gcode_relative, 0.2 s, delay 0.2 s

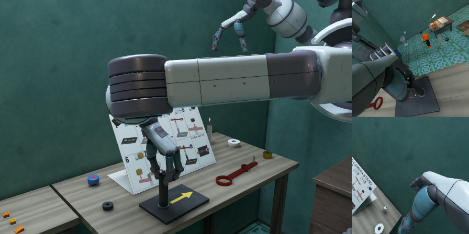R 592 -384 467, 0 0 -100, 100 0 0, 119, tips 21 -14 152, 34 130 154, 9 130 155. L 545 249 124, 0 -1 -100, 100 -8 0, 21, tips 20 -37 152, 34 -79 155, 9 -78 154. Camera 33 1043 627, 48 -82 -31, -86 -51 1

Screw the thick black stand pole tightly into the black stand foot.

T1 G91 G1 X0.1 Y0.4 Z0.0
T2 G91 G1 X-0.5 Y0.6 Z-0.1 A0.1 B0.0 C4.2 S23.4
T2 M100 (thumb) -0.5 1.6 0.2
T2 M100 (index) 0.2 -1.2 -0.1
